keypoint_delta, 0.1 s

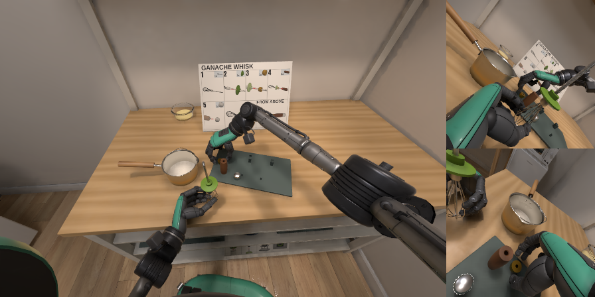R -16 484 412, 0 100 -6, -100 0 1, 35, tips 15 21 124, 24 72 126, 7 71 126, -10 41 66, -22 39 59. L -46 464 248, 86 12 49, 49 1 -87, 20, tips 15 -27 124, 21 -61 125, 5 -63 126, -12 -56 121, -28 -59 109. Base. Head 9 41. Camera 521, -1 72 69, 100 1 0

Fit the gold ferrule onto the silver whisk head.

R500507500495501500504501500i500500500m500500500r500500500l500500500 L500500500493500512507500487t503474491i499515494m500512494r500499501l500500500 B500500500
